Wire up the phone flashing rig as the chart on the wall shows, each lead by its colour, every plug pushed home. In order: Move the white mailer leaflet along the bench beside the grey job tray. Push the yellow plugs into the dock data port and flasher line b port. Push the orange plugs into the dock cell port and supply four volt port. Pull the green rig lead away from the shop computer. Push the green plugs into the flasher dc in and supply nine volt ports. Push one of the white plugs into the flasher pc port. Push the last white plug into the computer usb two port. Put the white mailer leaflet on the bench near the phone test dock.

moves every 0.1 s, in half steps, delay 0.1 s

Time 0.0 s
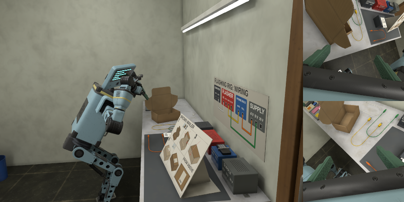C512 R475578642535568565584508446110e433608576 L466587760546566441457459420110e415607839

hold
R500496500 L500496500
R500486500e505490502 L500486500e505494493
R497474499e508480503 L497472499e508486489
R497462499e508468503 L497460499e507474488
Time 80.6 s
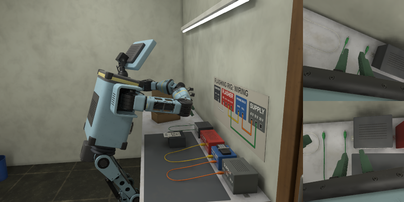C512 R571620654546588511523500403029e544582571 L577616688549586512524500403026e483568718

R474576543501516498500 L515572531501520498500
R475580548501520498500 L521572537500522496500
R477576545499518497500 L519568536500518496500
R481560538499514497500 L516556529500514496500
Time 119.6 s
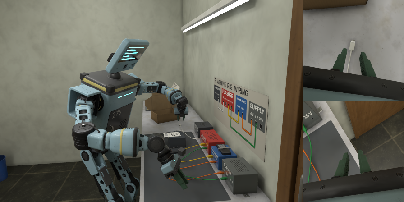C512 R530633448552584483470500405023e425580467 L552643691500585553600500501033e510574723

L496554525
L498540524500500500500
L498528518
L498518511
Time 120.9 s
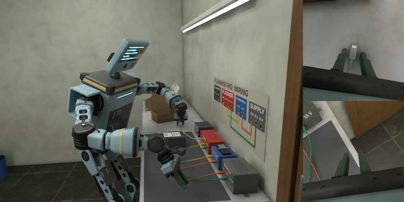C512 R530633448552584483470500405023e425580467 L551655697499585552600500502033e509576724

hold
hold
L500502500500500500467
hold
hold
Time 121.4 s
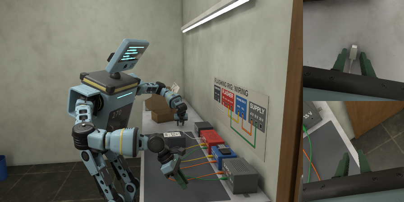C512 R530633448552584483470500405023e425580467 L552655697499585552600500502019e509576724

hold
hold
hold
L498472501
L499444498501502502500
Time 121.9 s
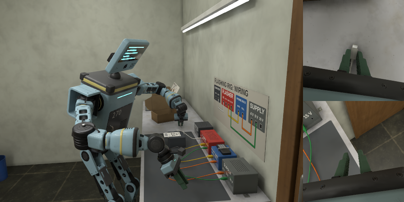C512 R530633448552584483470500405023e425580467 L551655697499585552600500502016e508576724

L502438493500512500500
L502450489500526500500
L503456484500540500500
L504460482500552500500
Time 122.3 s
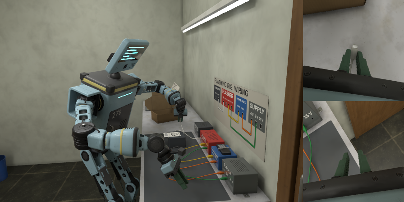C512 R530633448552584483470500405023e425580467 L552642696506585552599500488016e505571727

L505462477500556500500
L504464471500558500500
L506466464500558500500
L508470457500558500500
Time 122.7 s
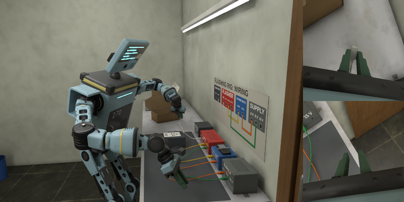C512 R530633448552584483470500405023e425580467 L552635691524585547588500453016e502568730

L510478450498556501500
L510482444498556501500
L511486437500558500500
L513490430500558500500
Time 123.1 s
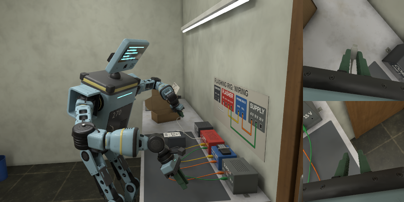C512 R530633448552584483470500405023e425580467 L554629679543585530557500418016e500566731

L514496427500558500500
L514500425498556501500
L513504423498550501500
L515508423500542500500
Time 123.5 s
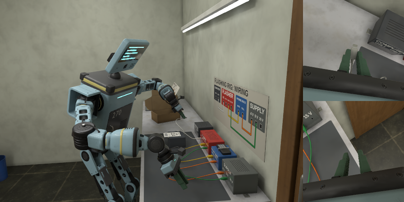C512 R530633448552584483470500405023e425580467 L557629663551585510518501402016e504569728

L520518412500532500500e553530458
L523528405498522501500
L525532408499516498500
L519540423500512500500
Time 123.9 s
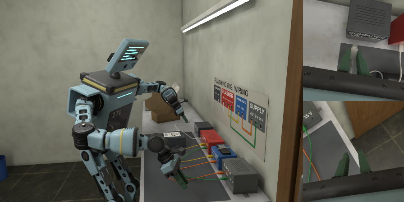C512 R530633448552584483470500405023e425580467 L562633644552585499496501400016e516577717

L515542446500500500500
L510544469498486501500
L508546482497480499500
L507544489499480498500
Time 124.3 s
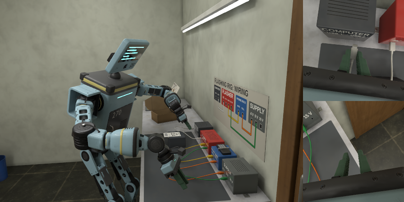C512 R530633448552584483470500405023e425580467 L565642633552586500499500400016e522585707

L504528492500488500500
L499510498500496500500
hold
hold
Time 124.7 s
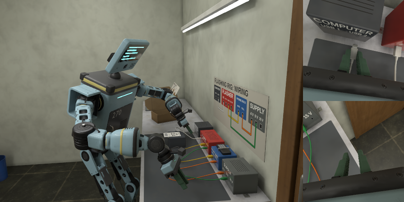C512 R530633448552584483470500405023e425580467 L566647632552585504507500400016e523588705

hold
L510498499
L521496499
L523496500
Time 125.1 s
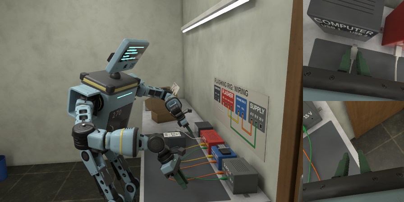C512 R530633448552584483470500405023e425580467 L567647632552585504507500400016e523587705

L520498502
L517500500
L517500500
L517500500e504492501
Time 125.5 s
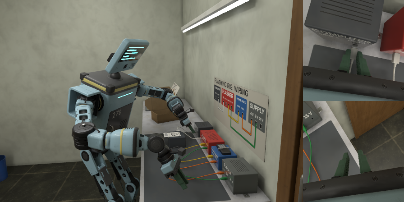C512 R530633448552584483470500405023e425580467 L571647632552586504506500400016e524587704

L520500502499502498500
L524500502
L524500502
hold
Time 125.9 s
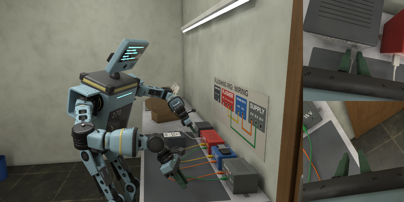C512 R530633448552584483470500405023e425580467 L573647633551586503505500400016e524586704

hold
L511500500
L504500501
L502500499
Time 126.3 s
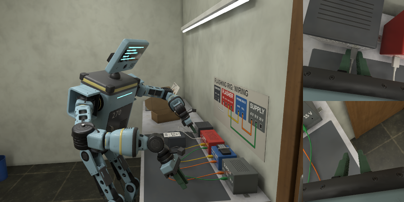C512 R530633448552584483470500405023e425580467 L573647633551586503506500400016e524586704

L500500500
hold
L500498500
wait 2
L500498500500500500512
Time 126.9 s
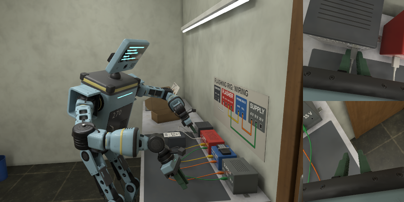C512 R530633448552584483470500405023e425580467 L573647633552585503506500400016e524586704

hold
hold
hold
hold
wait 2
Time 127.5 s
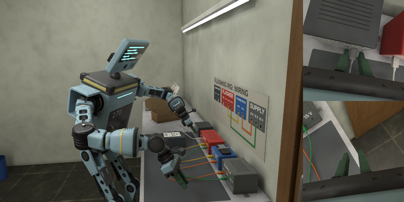C512 R530633448552584483470500405023e425580467 L573646633552585503506500400028e524586704

L498502501
L492488501
L480462498
L474434499
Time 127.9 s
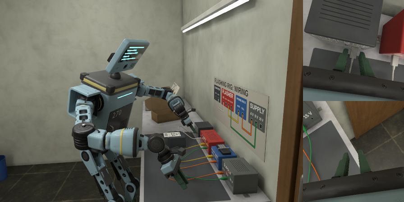C512 R530633448552584483470500405023e425580467 L571643633552585503506500400028e524585705

R500498500 L471418502
R501482502 L480414505497504499512
R504454505500498500500 L497416510496514499500
R498434511 L502416518494520500513
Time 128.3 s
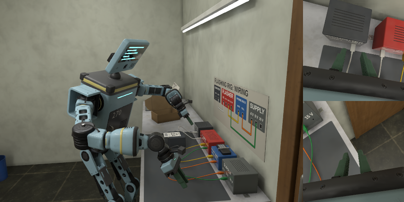C512 R531628448552584484471500404023e425578466 L567625634553585499501498400040e522578710

R484432521501498502500 L497412529494522500500
R467438527501496502500 L486412539492524501504
R456450531501496502500 L472418548490530501500
R449460535501496502500 L459424553491532503503
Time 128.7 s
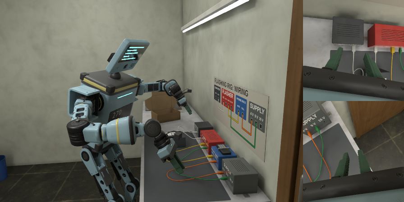C512 R525615454552584485473500404023e419573464 L564607641551585484482492402053e511568723

R444462539501496502500 L454428555491530503500
R440464540501496502500 L452432557491530505503
R437464544501496502500 L451434558491530505500e397472551
R437464544501496502500 L451434558491528505500e403482539
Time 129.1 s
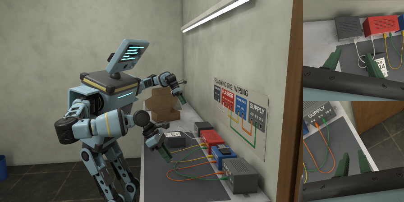C512 R512607463551585486475499403023e407570462 L553592654543584468461485409059e490559736

R437464544501496502500 L451434558489528506500
R436466542501496502500 L451434560491530505506
R436466542501496502500 L449432560491530505500
R438466541503496501500 L449434559491528505500
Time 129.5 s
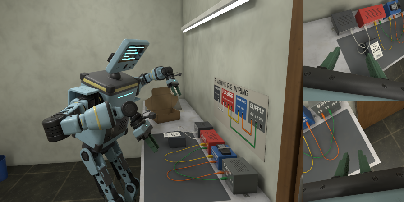C512 R500601471551585488478499403023e399567462 L544579665534583455445479419065e475557740

R439464543503496501500 L449434560491528505500e458514507
R440466540501496502500 L452438557491528505505e472514504
R445470537501496502500 L456442554491526505500e485512501
R459480527 L467458539495520504500
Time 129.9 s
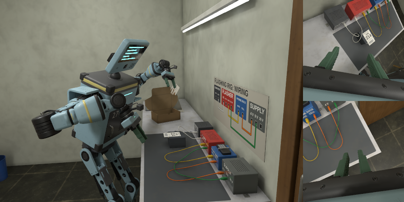C512 R486593481551585490481500402023e386564464 L532564679520580443429471436070e464560742

R481490513 L485480518
hold
hold
L503502501501500502500
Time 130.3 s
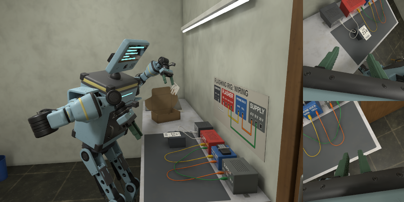C512 R483591482551585490481500402023e384563464 L530561681517579441426470439070e464560742

hold
hold
hold
B499502500
B498504500
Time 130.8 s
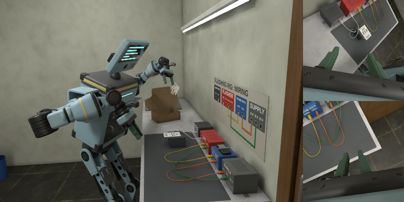C512 R483591483551586490481500402023e385563464 L530561681516579441427470439070e464560742

B497506500
L499500503 B496509501
B495511501
B494513500
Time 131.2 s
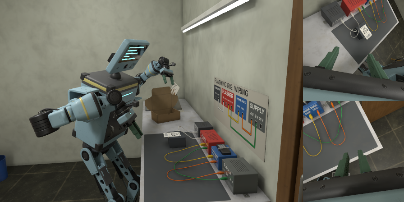C512 R484591485551586490481500402023e385563467 L530561684516580442427470439070e464560745

B493515500
B492517501
B491518501
B490520501
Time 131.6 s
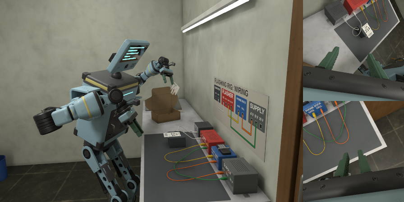C512 R484591493551586490481500402023e385563476 L529561692516580442427470439070e464560754

B489523500
B488525501
B487526501
B487527501
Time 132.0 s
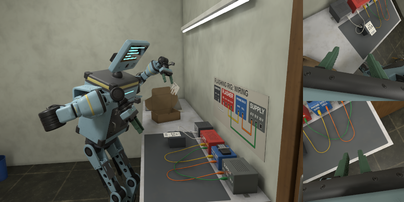C512 R484591505551586491482500402023e385563487 L529561704516580442427470439070e463560766

B486529501
B485531501
B484532501
B484533501
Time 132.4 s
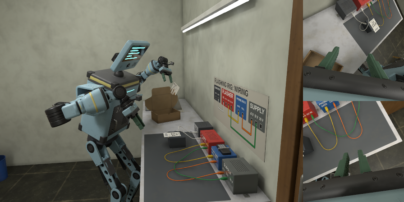C512 R484591517551586491482500402023e386563498 L529561716517580442427470438070e463560777

B484535501
B483536501
B482537501
B481538501
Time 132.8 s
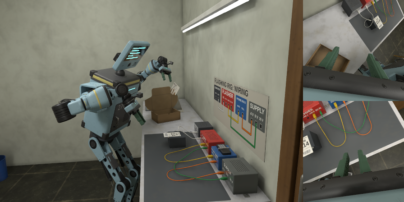C512 R485591536551586491482500402023e386563519 L529561735517580442427470438070e462560798

B481538501
B481539502
B481540502
B481540501
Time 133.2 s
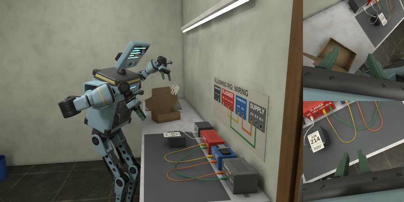C512 R485591555551586491483500402023e386563537 L528561754517580442428470438070e461560817

B481541501
B480541501
B480541502
B480541502
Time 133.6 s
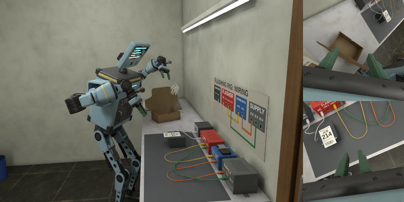C512 R485591572551586491483500401023e387563552 L528561772517580442428470438070e461560832

B480541501
B480541501
B481540501
B481540502
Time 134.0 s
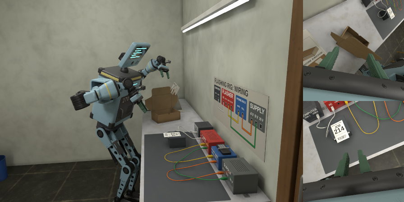C512 R485591592551586491483500401023e387563572 L527561792517579442428470437070e460560851

B481539501
B481538501
B482538501
B482537502
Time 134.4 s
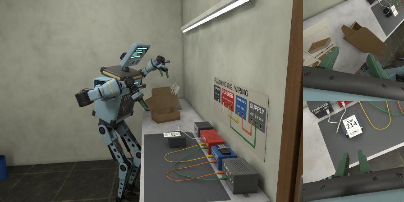C512 R485591611551586492484500401023e387563590 L526561811518579442428470437070e459560870

B483536501
B483535501
B484533501
B484532501
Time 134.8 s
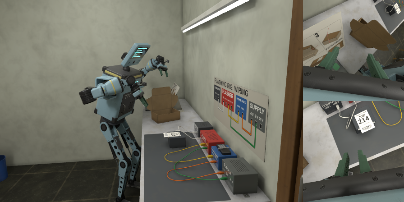C512 R485591631551586492484500401023e387563611 L525561831518579442429470437070e458560892

B485531501
B486530501
B487528501
B487526501
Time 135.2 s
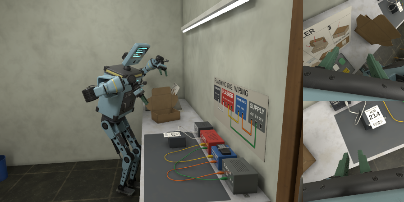C512 R485591646551586492484500401023e387563625 L525561846518579442429470437070e457560906

B488524501
B489523501
B490521501
B491519501
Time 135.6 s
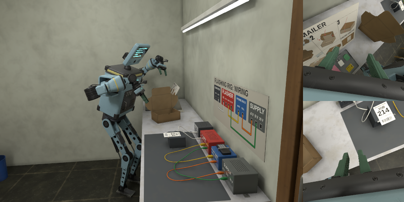C512 R485591657551586492485500401023e387563636 L524561857518579442429470436070e456560917

B492517500
B493515500
B494512500
B495510501
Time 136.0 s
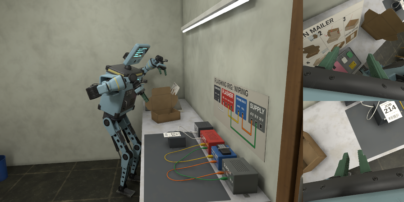C512 R485591665551586492485500401023e387563644 L524561865518579442429470436070e456560925

B496509501
B497507500
B498504500
hold
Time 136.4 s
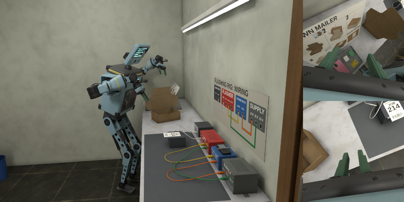C512 R485591669551586492485500401023e387563646 L523561869518579442429470436070e456560928

hold
hold
hold
hold
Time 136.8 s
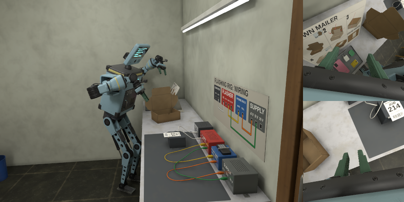C512 R485591669551586492485500401023e387563647 L523561869518579442429470436070e455560928

R506500506500498500500 L526512490497512503500
R512502511500496500500 L554522477496526508500
R519504513501494502500 L574532469493536511500
R520506517501494502500 L582538468493540511500
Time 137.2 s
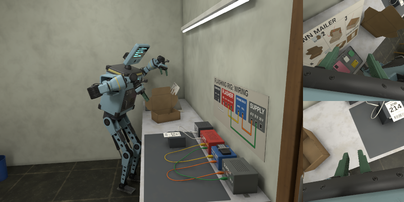C512 R487591671551586493487500401023e390564646 L531564866508579439423466446070e469559926

R516510518501494502500 L580544467493542511500
R514516517500494500500 L575548466493542513500
R510526512500494500500 L569556466493540513500
R505536511501494502500 L565566467495536512500
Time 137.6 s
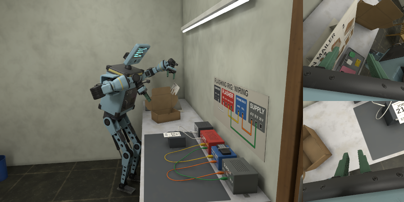C512 R490593674551586495491500400023e393565646 L546572860485575436414458471070e488561920

R501538510 L554564473499532509500
R500532508500496500500 L542554479498526507500
R499518504 L521532487499514504500
hold
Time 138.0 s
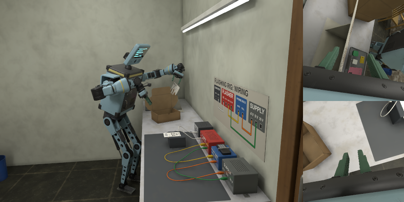C512 R491602676550587498495500400023e394567646 L558586853462571441414450495070e508566907

R498500501
L501498502500500500500
hold
hold
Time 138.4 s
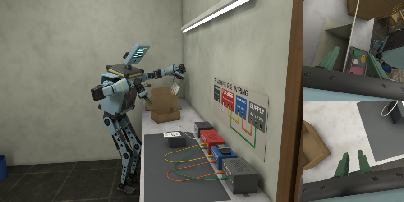C512 R491602676550587497495500400023e394567646 L559586853462571441414450495070e508566907

hold
L498500501
L496510499500500500487
L491526499
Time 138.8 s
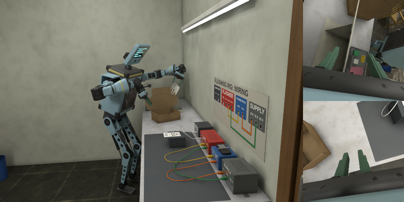C512 R491602676550587498495500400023e394567646 L559586853462571441414450495070e508566907

L487540500500500500480
L485544498
L487544498502502499487
L487542498
